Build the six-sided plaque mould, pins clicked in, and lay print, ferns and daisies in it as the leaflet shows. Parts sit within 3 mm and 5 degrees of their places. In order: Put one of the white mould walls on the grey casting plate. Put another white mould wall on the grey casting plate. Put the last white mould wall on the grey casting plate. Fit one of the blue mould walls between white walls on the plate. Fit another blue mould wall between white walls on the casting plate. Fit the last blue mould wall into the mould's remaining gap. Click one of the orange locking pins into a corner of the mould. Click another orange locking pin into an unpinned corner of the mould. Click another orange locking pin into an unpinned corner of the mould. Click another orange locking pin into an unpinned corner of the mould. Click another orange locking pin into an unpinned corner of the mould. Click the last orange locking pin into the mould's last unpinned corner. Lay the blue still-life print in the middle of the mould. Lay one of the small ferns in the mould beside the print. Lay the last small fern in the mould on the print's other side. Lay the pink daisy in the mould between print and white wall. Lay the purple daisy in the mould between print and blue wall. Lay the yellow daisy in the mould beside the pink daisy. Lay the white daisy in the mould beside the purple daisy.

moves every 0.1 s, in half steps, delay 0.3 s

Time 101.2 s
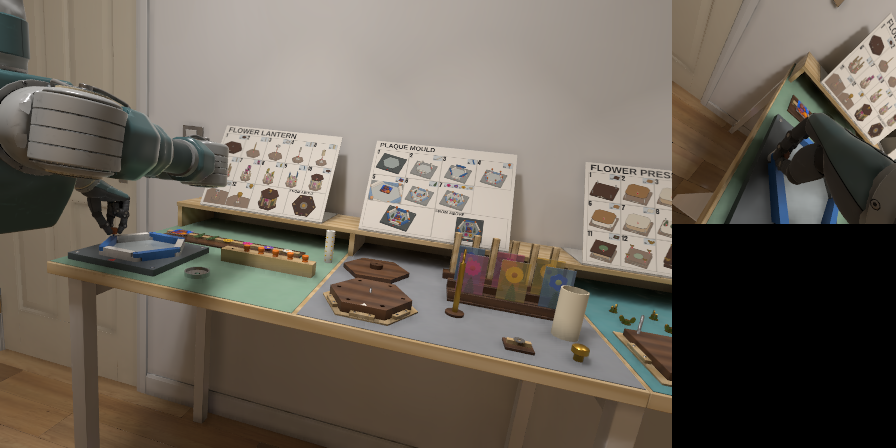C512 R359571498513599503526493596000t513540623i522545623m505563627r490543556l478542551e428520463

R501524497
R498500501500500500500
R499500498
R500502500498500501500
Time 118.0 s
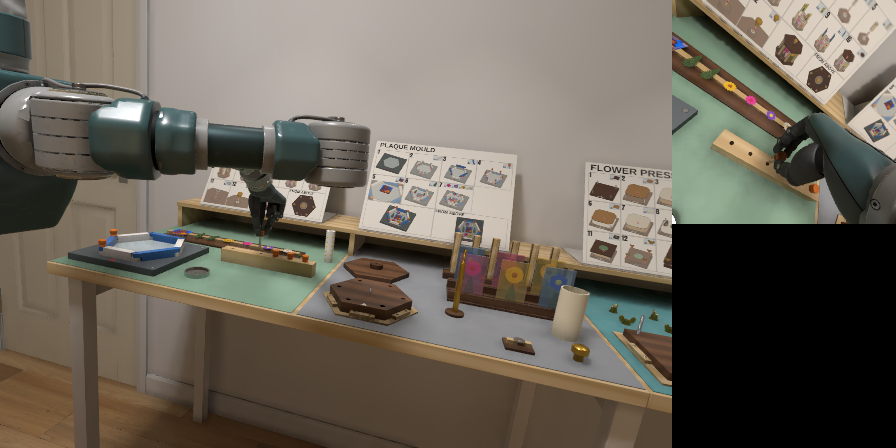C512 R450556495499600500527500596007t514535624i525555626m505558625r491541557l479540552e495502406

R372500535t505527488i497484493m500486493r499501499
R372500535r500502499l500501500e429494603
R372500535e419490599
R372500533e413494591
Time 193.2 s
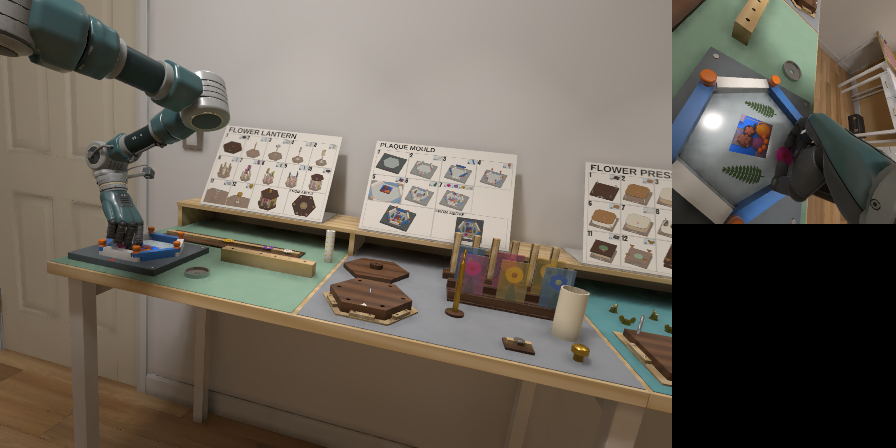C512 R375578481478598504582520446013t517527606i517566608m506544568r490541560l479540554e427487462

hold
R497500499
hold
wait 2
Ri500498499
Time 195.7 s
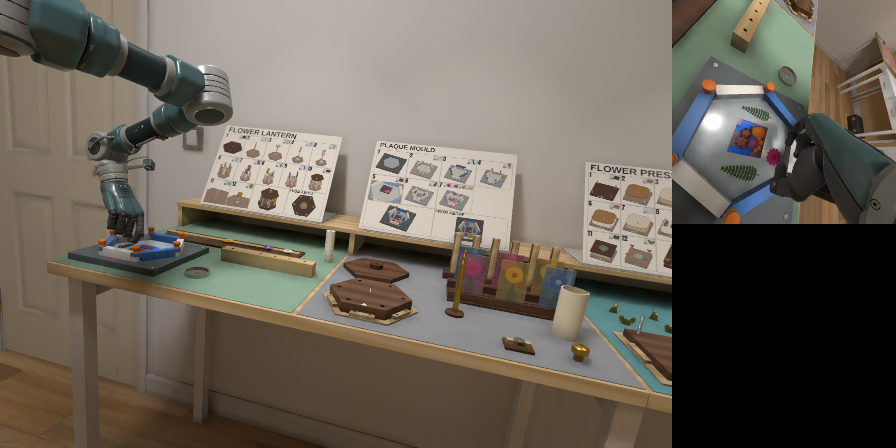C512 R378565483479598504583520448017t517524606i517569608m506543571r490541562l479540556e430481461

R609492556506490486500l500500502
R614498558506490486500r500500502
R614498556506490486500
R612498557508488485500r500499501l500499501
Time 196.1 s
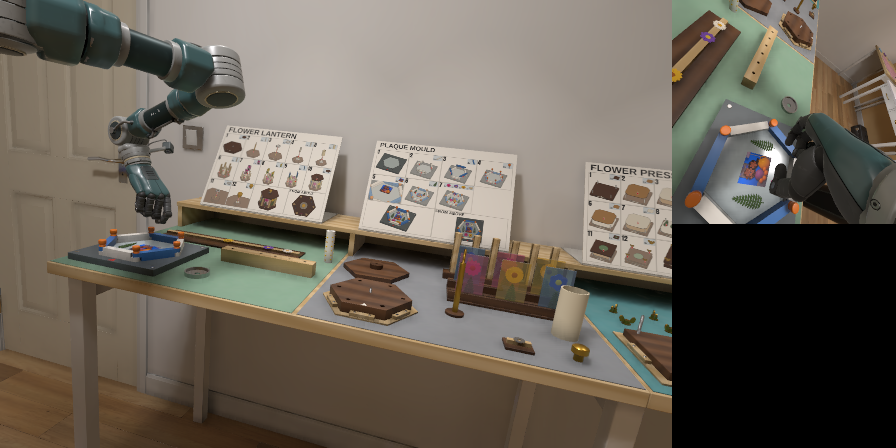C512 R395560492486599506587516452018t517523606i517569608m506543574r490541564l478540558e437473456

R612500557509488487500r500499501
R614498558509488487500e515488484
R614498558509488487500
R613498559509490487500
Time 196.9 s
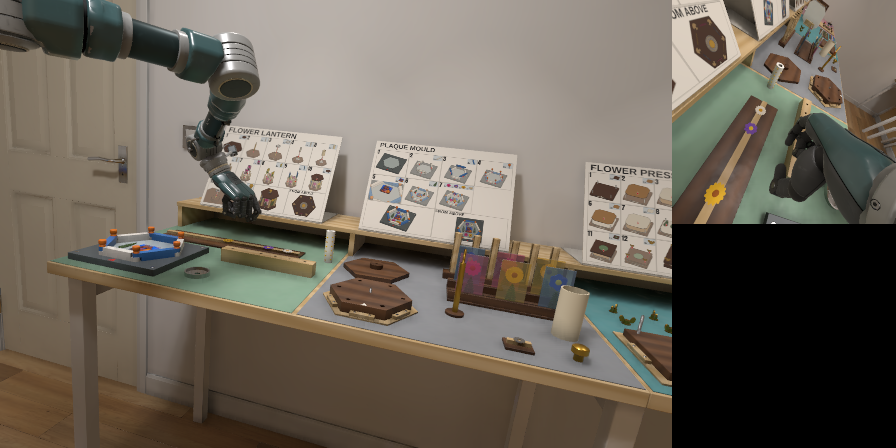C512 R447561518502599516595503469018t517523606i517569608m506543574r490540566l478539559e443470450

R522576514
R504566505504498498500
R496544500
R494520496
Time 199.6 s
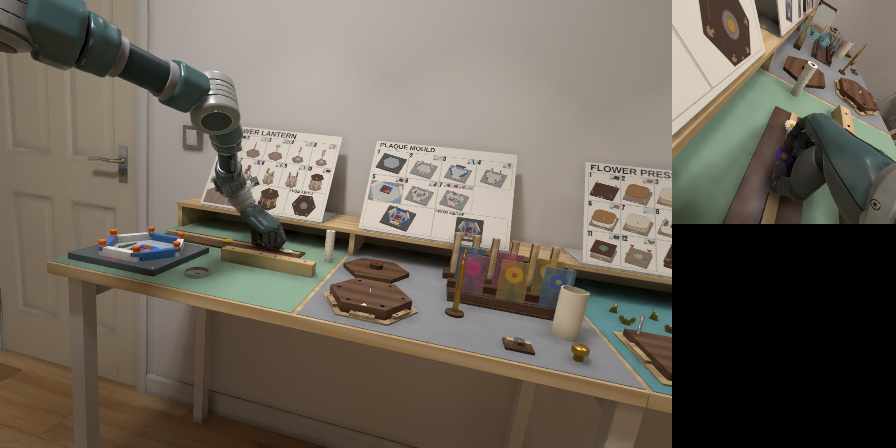C512 R457582526506598520595500468014t517526606i518565608m506543573r490540565l479539559e433487456

hold
R499498498
R499490498m500501498r499501499l500500499
R498470496
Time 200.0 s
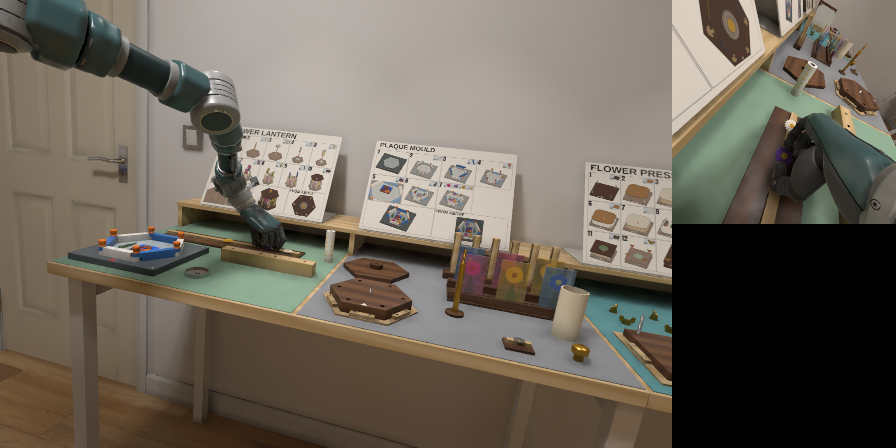C512 R457582526507598520595500468013t518526606i517566608m506543569r491540561l479540555e433487456

R496440495
R483422493502498499500r500501500
R462422490503494501500m500500501
R434444483505490502500
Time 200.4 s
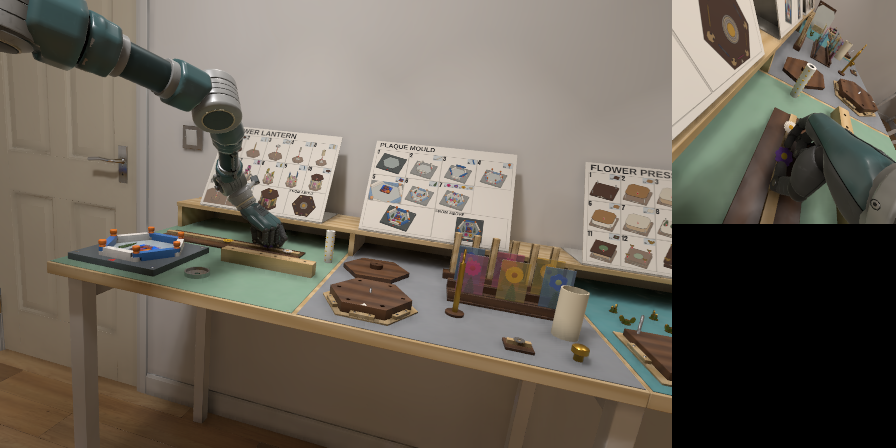C512 R457578526507598520595500468014t518526607i517566608m506544567r490540560l478540554e436482455

R406470476508486503500
R388490470511482504500
R380498467512482506500
R377500466510482506500t499502498
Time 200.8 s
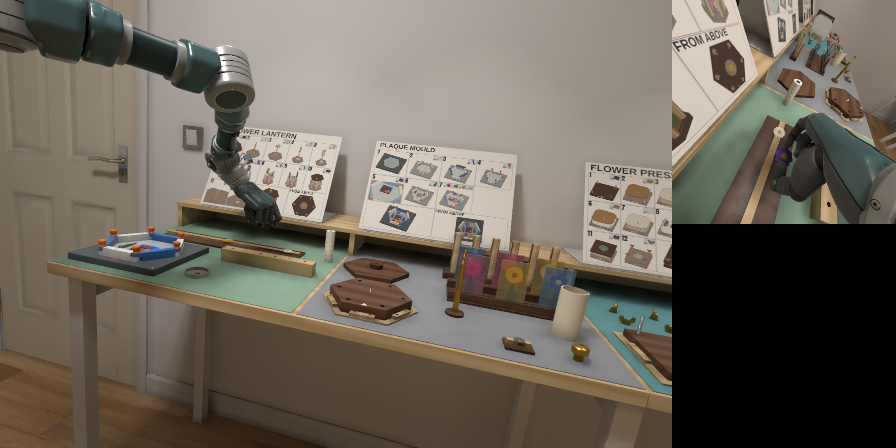C512 R444564523504597524597502474014t518526607i517566608m506544568r490541560l478540554e442473451

R378500468510482506500
R376502468510480506500m500500499
R375502467510480506500t500501499e477510522
R380504467510482506500e471510527
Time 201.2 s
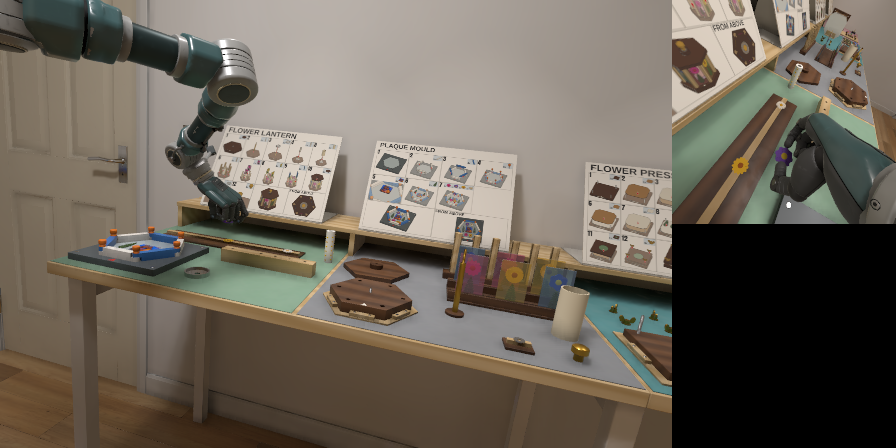C512 R422563517498595531599507486014t517527607i517566608m506544568r490541560l478540554e441473452

R383506469510482506500
R398518473508484507500
R423534479505488506500
R454542487504492503500
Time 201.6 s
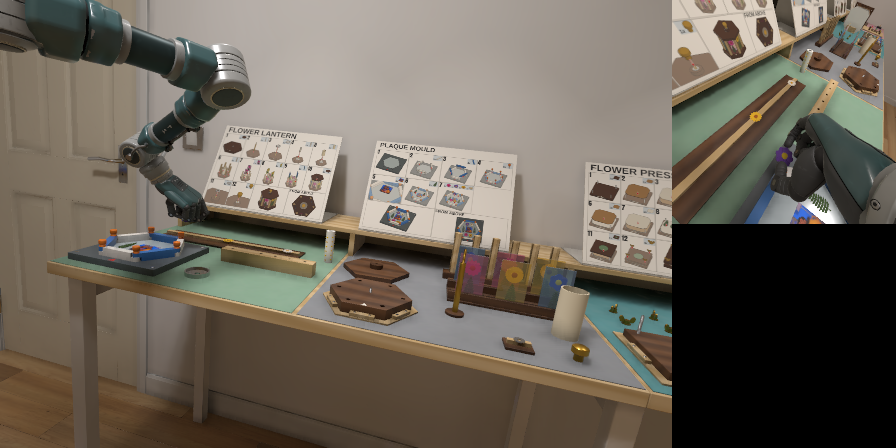C512 R394564510488592538599513502014t517527606i517566608m506544567r490541560l478540554e435476458

R479540492
R494526496
R497512499
hold
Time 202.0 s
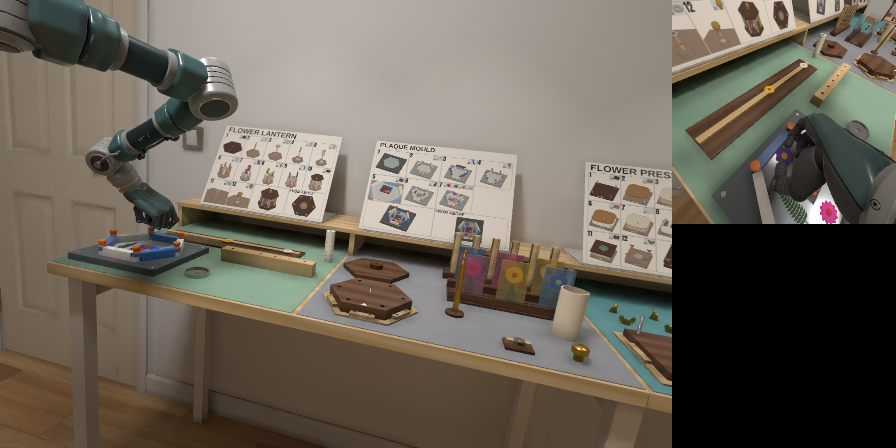C512 R382572507483590539599515508014t517527606i517566608m506544567r490541560l478540554e429482461

hold
hold
R496504497499496503500
R494512496499494503500
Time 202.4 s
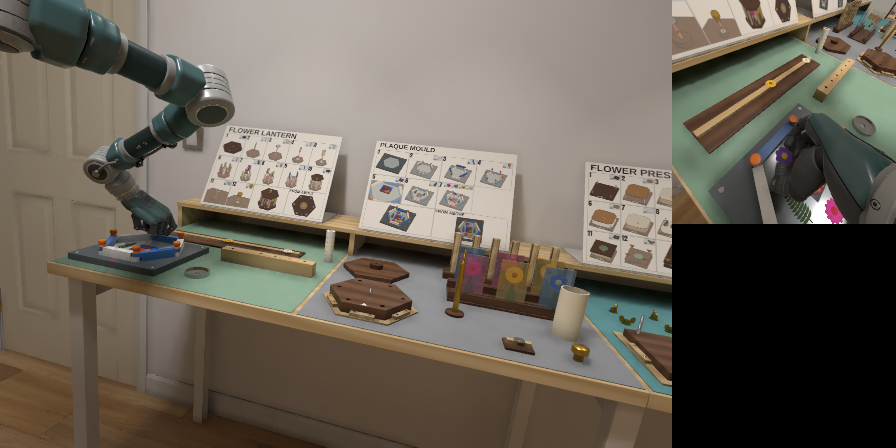C512 R382573507483590539598515509014t517527606i517566608m506544567r490541560l478540554e429484461

R494520496
R495522498500496500500
R497518499
R499512498
R499506498
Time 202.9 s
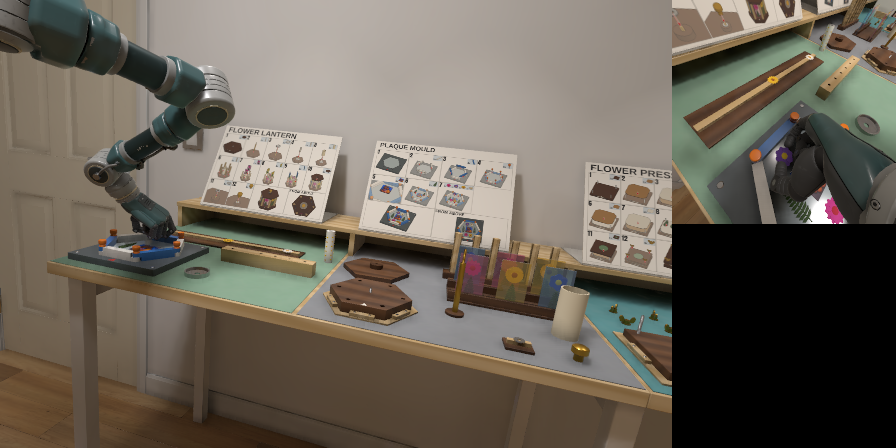C512 R381577507480590538598516512014t517527606i517566608m506544567r490541560l478540554e429485460

R497502499
hold
hold
Rt499501499i500497499m500500501
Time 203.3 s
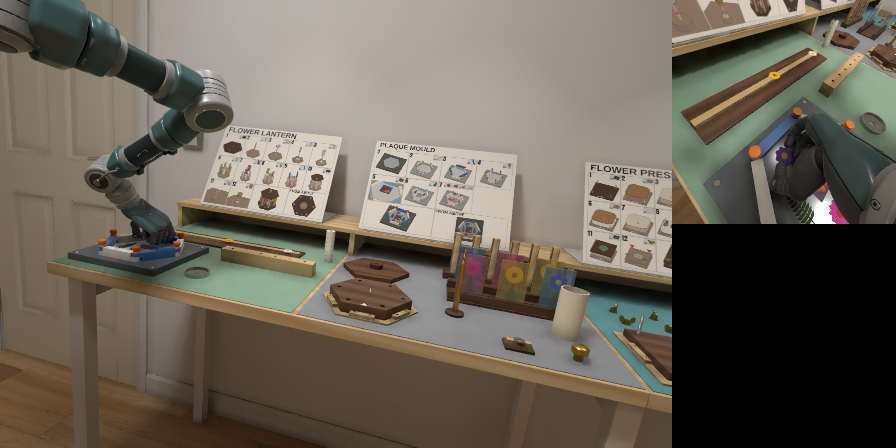C512 R382579507480590538598517512014t517527606i517566608m506544567r490541560l478540554e428486460

Rt500501500i500499500m500500501
Rt500499500i500501500m500500499
Rt500498500m500500499
Rt500497501i500503500
Rt500498500i500504500m500499503r500500502l500500502
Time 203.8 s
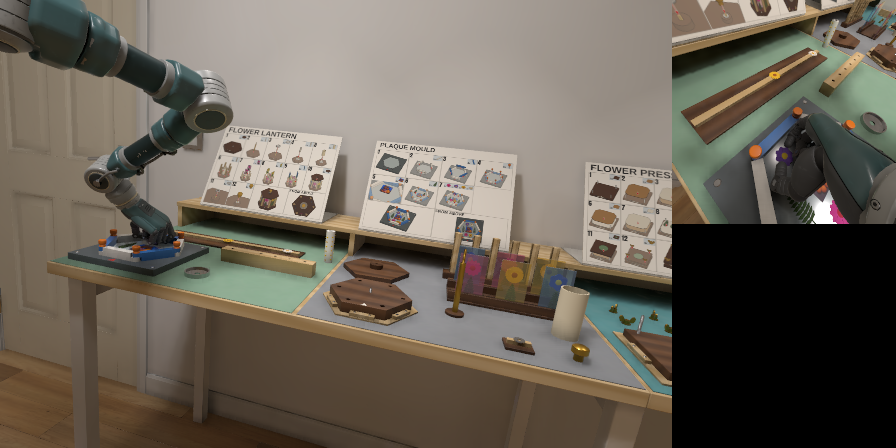C512 R381579507480590538598517512014t517527607i517566608m506544568r490541560l478540554e428486460

Rm500499505r500499503l501499503
Rm500500506r500499504l501498503
Rm500500504r500499503l501499503
Rr500500502l500500502
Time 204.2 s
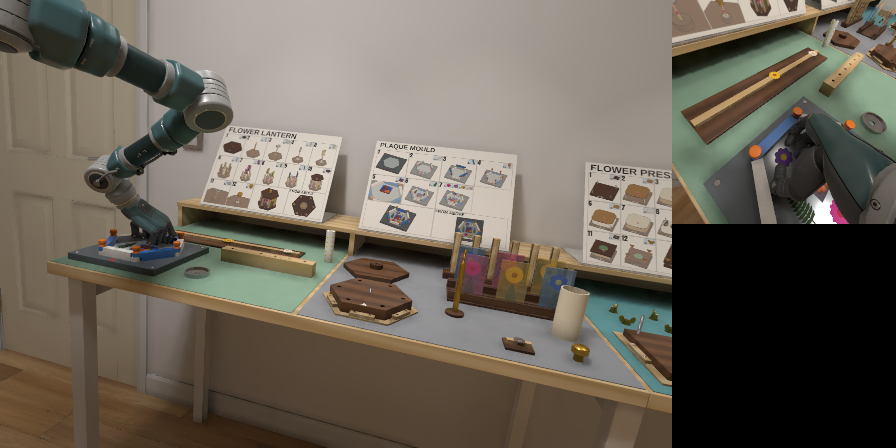C512 R382579507480590538598517512018t517524607i517569608m506544568r490541561l478540555e428486460

Rm500500501r500500502
Rl500500501
R497496499m500500501
R497486499
R499472498
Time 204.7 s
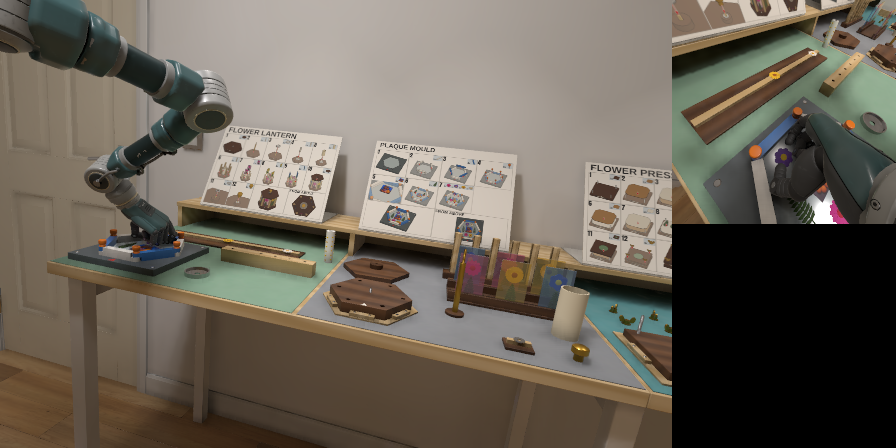C512 R382579507480590538598517512018t517524606i517570608m506544574r490540566l479539559e428486460

R499448498
R500426500500502500500
R515420508497506499500
R535428521494510496500e521446492
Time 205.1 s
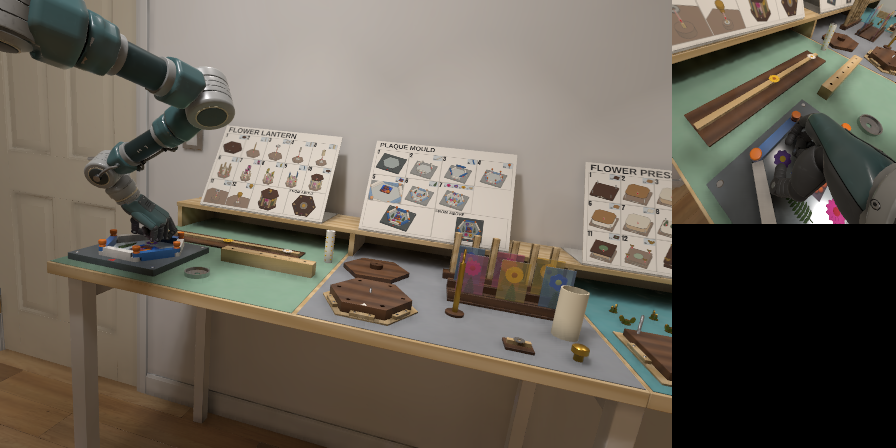C512 R382573507480590538598517512018t517524606i517570608m506543574r490540566l479539559e430483460

R561452539492516493500e512454497
R581476552489522490500e509472496
R593492560486524489500
R598496562484526490500
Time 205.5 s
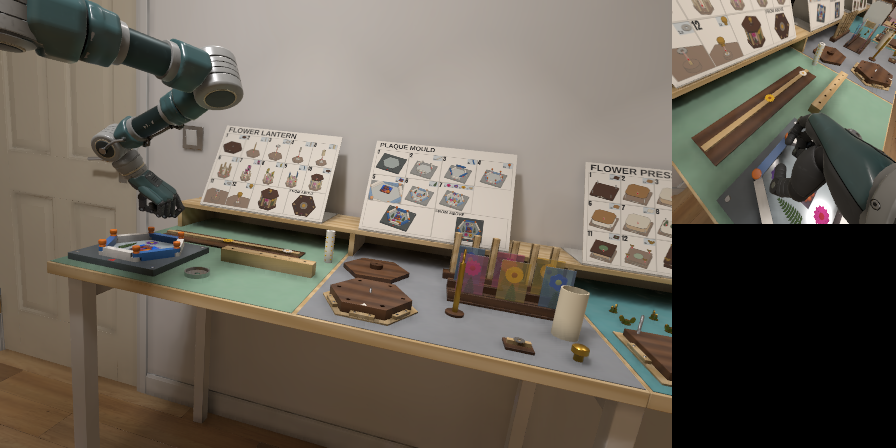C512 R389559511485592537599514505018t517524606i517570608m506543574r490540566l479539559e434472459

R598500562484526490500
R595504559486526489500
R580522551488522493500
R560544538491516495500
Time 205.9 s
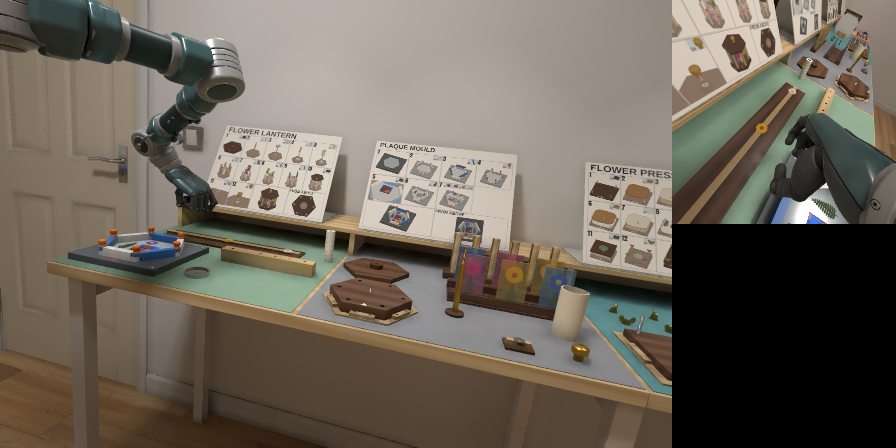C512 R411558524498596527599507485018t517524606i517570608m506543574r490540566l479539559e433471460

R535568521496510495500
R514580506498504496500
R500570500
R497546499
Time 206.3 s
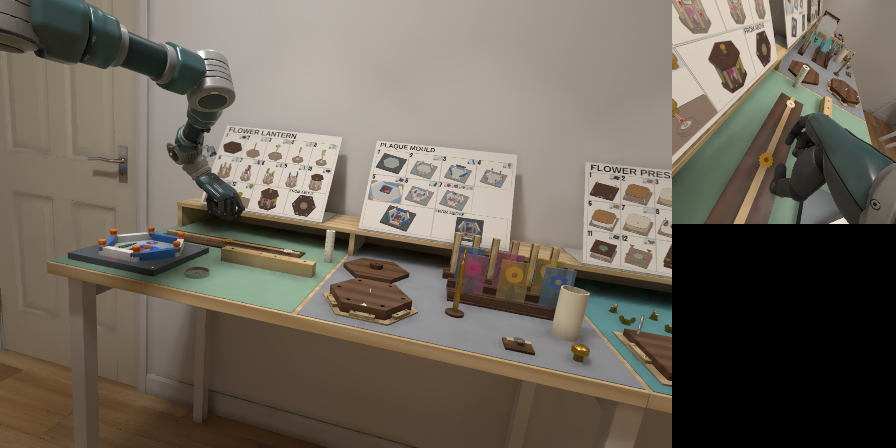C512 R425570533505598520596501472018t517524606i517571608m506543574r490540566l479539559e426479464

R497520499
hold
R496500497
hold
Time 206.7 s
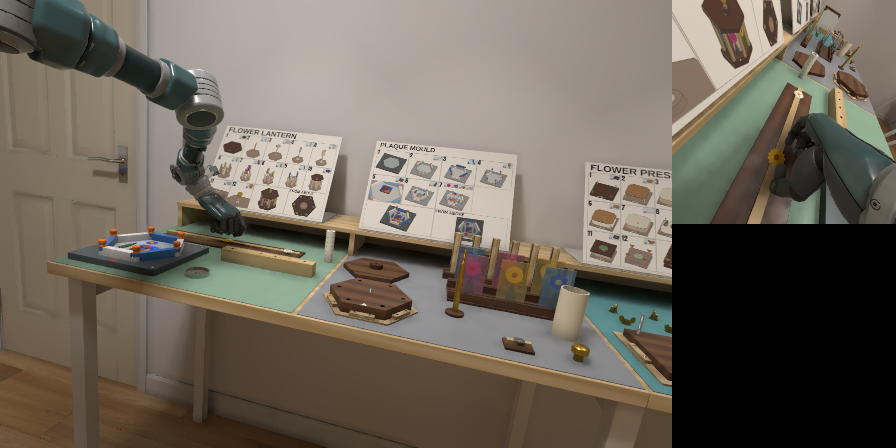C512 R425578533505598520596501473018t517524606i517571608m506543574r490540566l479539559e422486465

hold
hold
R499502503502496499500
R500508504502490499500
R501514506500488500500
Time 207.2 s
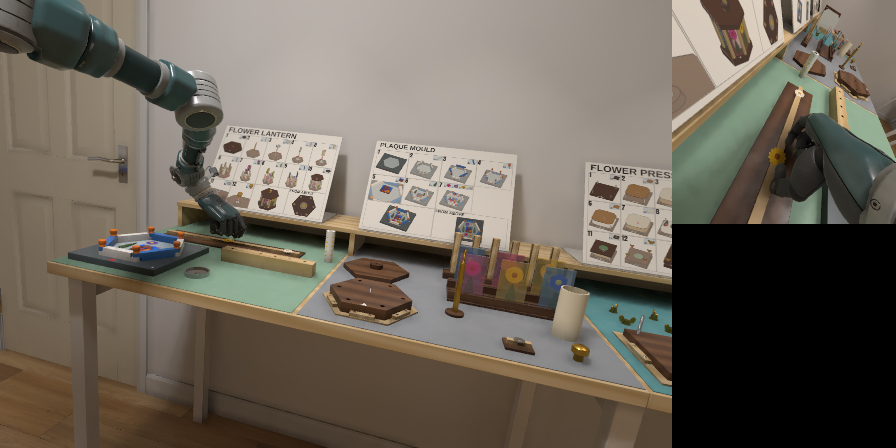C512 R425578533505598520596501473018t517524606i517571608m506543574r490540566l479539559e422486465

R500516504500490500500
R497512504
R498506501
hold
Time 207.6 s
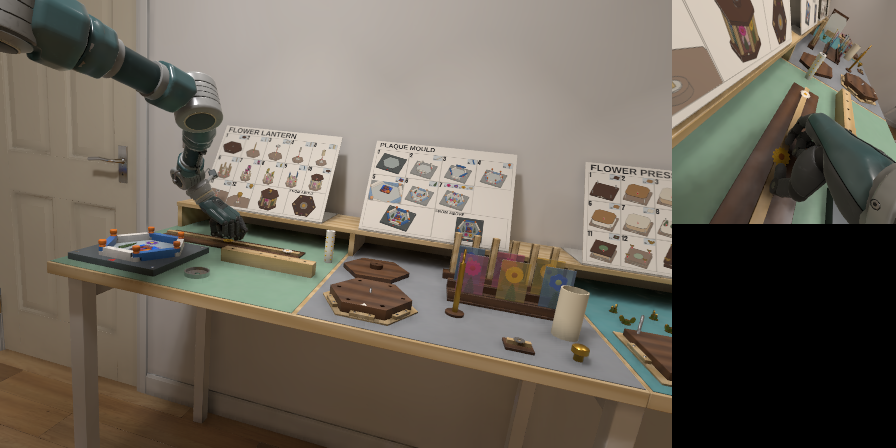C512 R426581534504598520598501480018t517524606i517571608m506543574r490540566l479539559e422488465

Ri499500500
hold
hold
Rt501505500i501495500
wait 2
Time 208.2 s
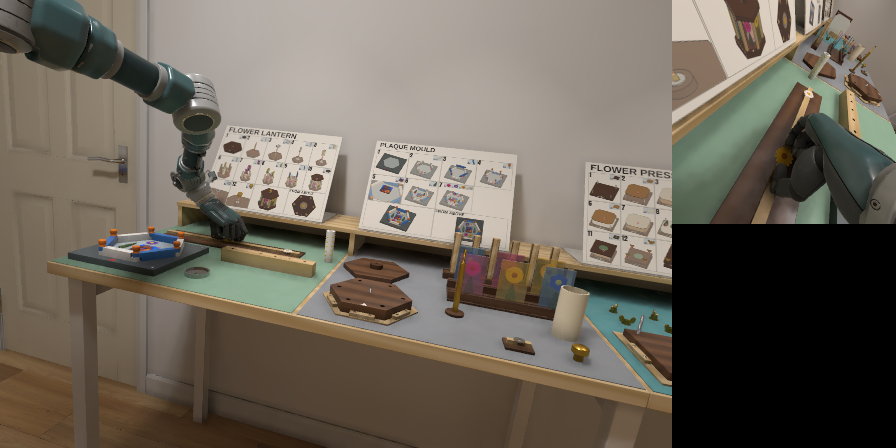C512 R426582535504598521598501480018t517524606i517570607m506543574r490540566l479539559e421488465

Ri500497501
Rt500499500i500498500m500500499
Rt500500499i500498499m500500497r500500497l500501498
Rt500502499i500497499l501500497
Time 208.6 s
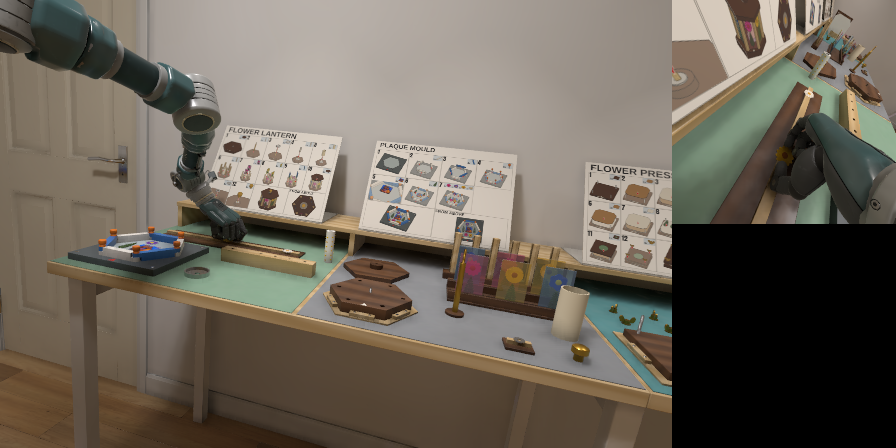C512 R425582535504598521598501480013t517527606i518566608m506543574r490540566l479539559e421488465

R496502497m500500497r500500497l501500497
Rm500500497r500500497l501500498
hold
Rm500500497r500501498l500501498
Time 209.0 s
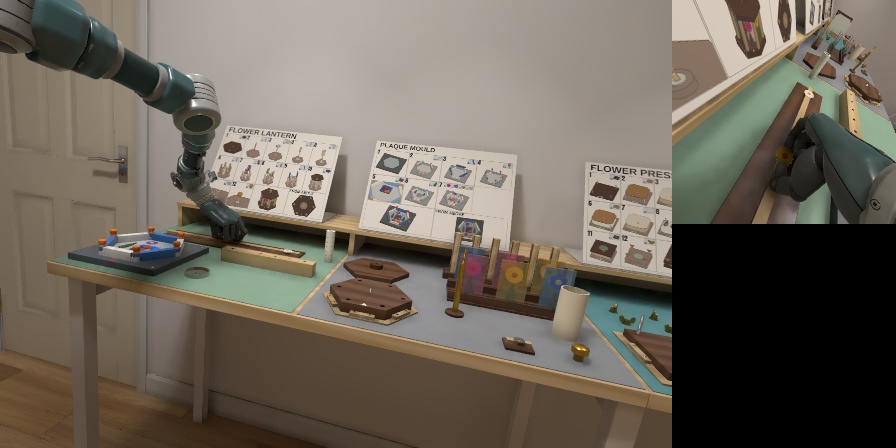C512 R426582535504598521598501480013t517527606i517566608m506543571r490540563l479539557e421488465

R498498496
R498490496
R498464496
R496428497r499501499
R487412486499500498500
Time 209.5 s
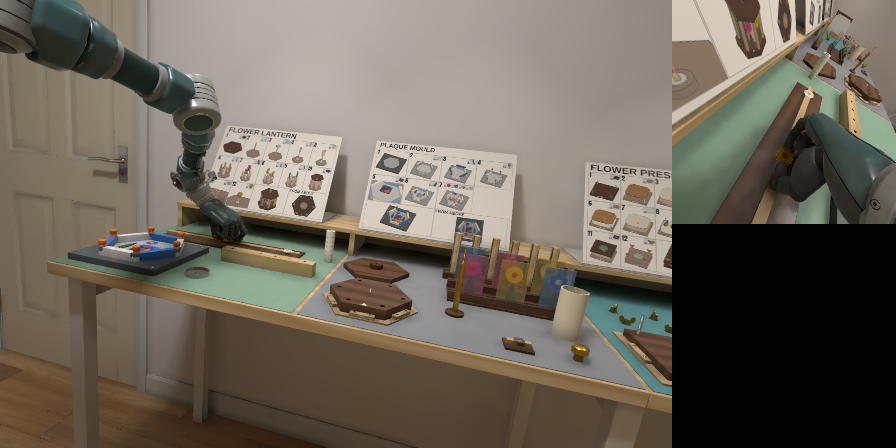C512 R425581535504598521598501480013t518527606i517566608m506544568r490541561l479540555e422488465

R473418466495498498500
R454440440488496497500
R433468417482496495500
R421490400478496495500
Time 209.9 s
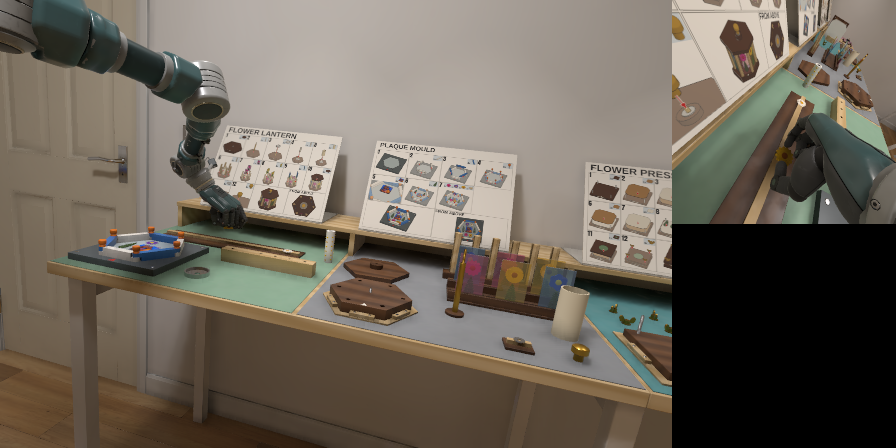C512 R424568533504598520598500480013t518527606i517566608m506543567r490541560l479540554e428477463

R416500394478496495500
R415502392477494493500i501496498
R414504390477494493500
R415506392477496493500
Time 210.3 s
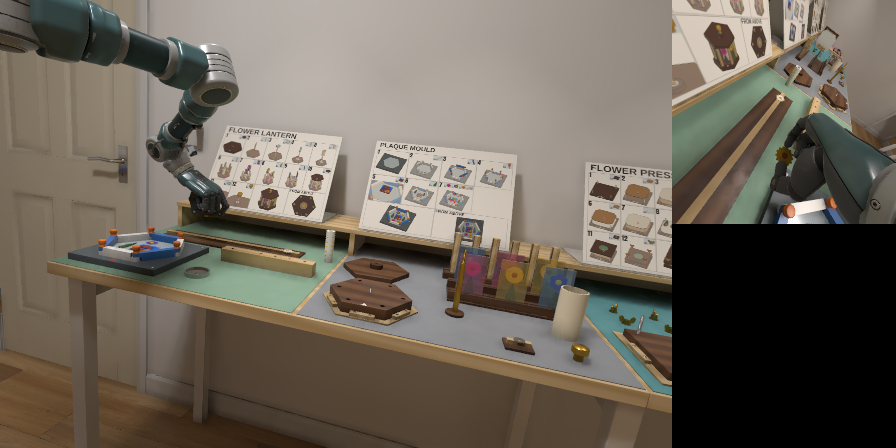C512 R411561515507599508599495484013t518527606i517566608m506543567r490541560l479540554e430473462

R416510394477496493500e456508528
R425522409480496494500e444510531
R445542431485496496500e451524523
R466554456490498498500
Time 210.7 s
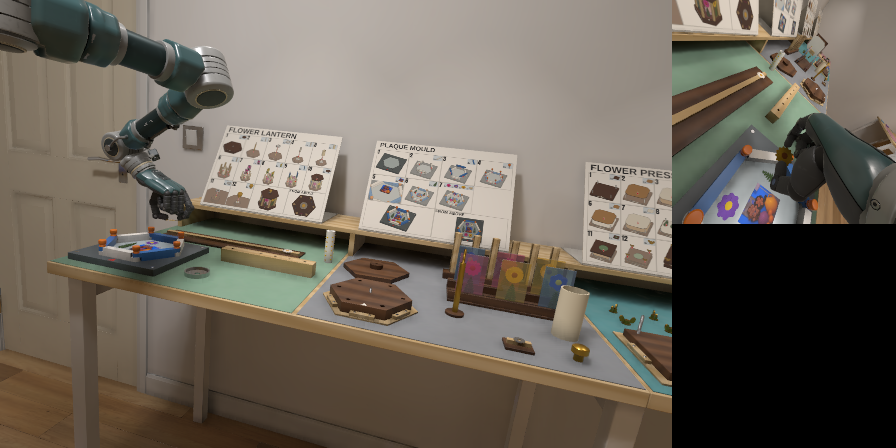C512 R392562489512599492599487490013t518527606i518566608m506543567r490541560l479540554e423475466

R485550478
R496532495
R497514499
hold
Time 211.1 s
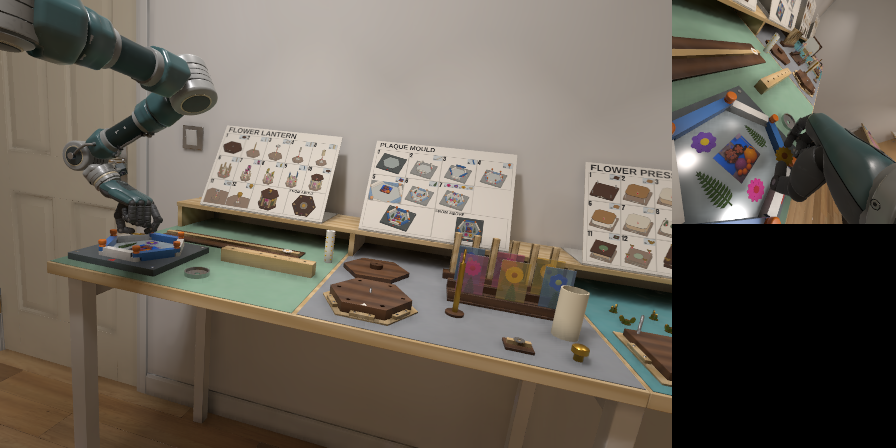C512 R385571479514598485598484493013t518527606i518566608m506543567r490541560l479540554e416481469

hold
hold
R497504499500494500500
R496512497500488500500
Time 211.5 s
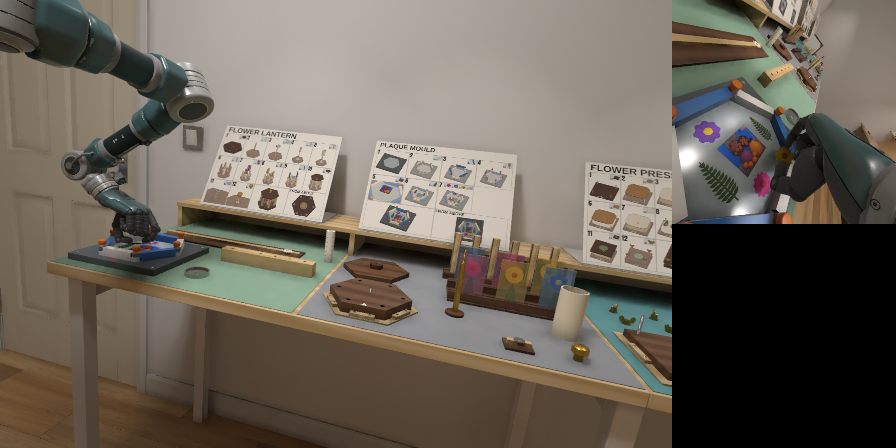C512 R385573479514598485599485493013t518527606i518566608m506543567r490541560l479540554e415482469

R496518497499486498500
R498522496499490498500
R499518498
R497512499
R497506499
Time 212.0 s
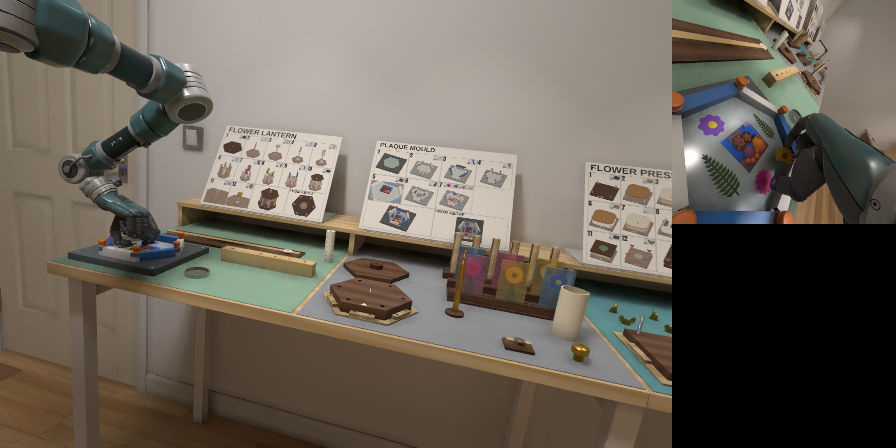C512 R385577479516598485599484501013t518527606i518566608m506543567r490541560l479540554e414484470

hold
hold
hold
Rt499501500i500498500
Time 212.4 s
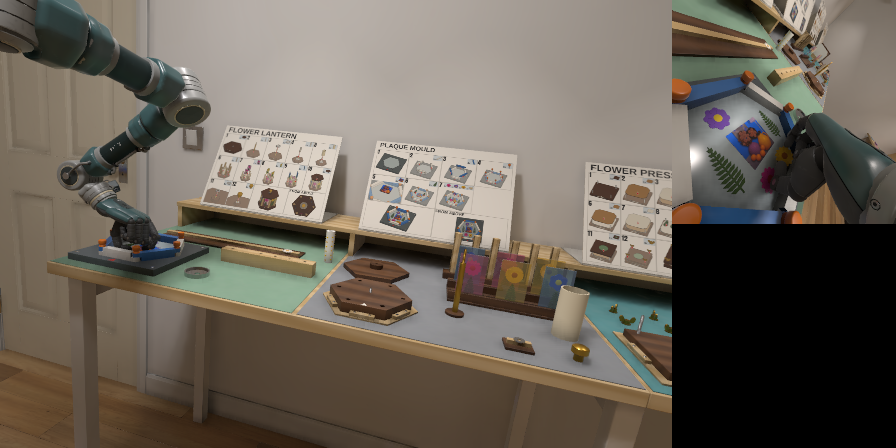C512 R385578479516598486599484501013t518527606i518566608m506543567r490541560l479540554e413485470

Rt501500500i500499500
Rt500499500i500501500
Rt500498500i500502500
Rt499497500i500503500
Ri499503500m500500503r500500502l500500502
Rm500500505r500498503l500500503
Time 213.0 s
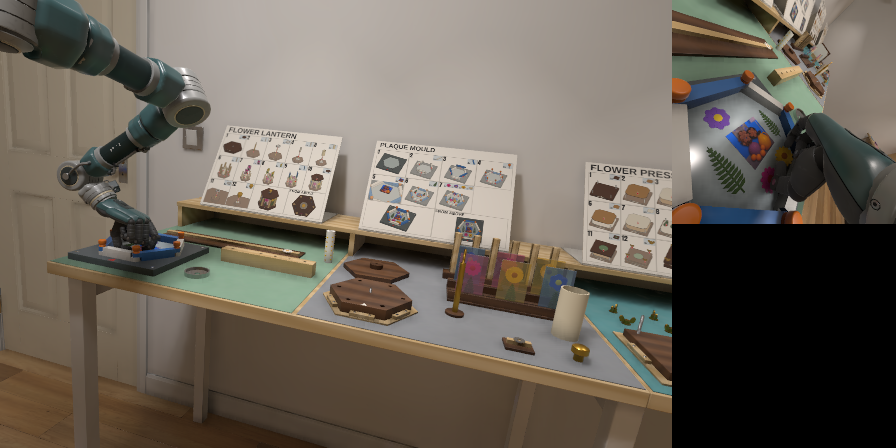C512 R385578479516598486599484501014t518526607i518567608m506543567r490541560l479540554e413485470

Rm500500505r500498503
Rm500500504r500499503
Rl500500502
Rr500500502
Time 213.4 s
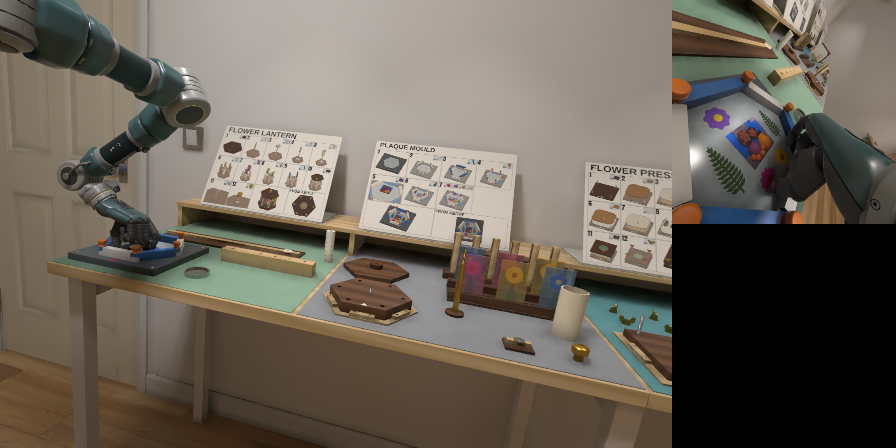C512 R385578479516598486599484501018t517524607i517570608m506543571r490540562l478540556e413485470

R497498499r500500502
R497492499l501499501
R497480499
R499458498
R499430498
